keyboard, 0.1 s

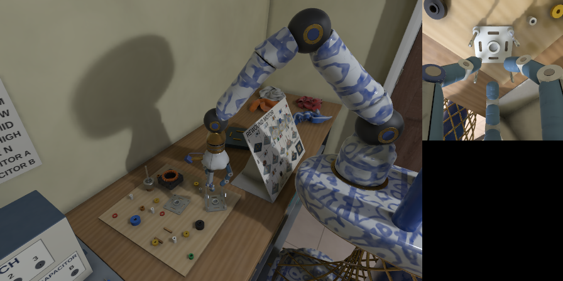R 12 568 620, -1 100 0, 38 0 93, 34, tips 0 -25 147, 21 12 146, -21 12 146. Base. Camera 681, 0 53 85, 100 0 0

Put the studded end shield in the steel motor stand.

> d1 f8 w1
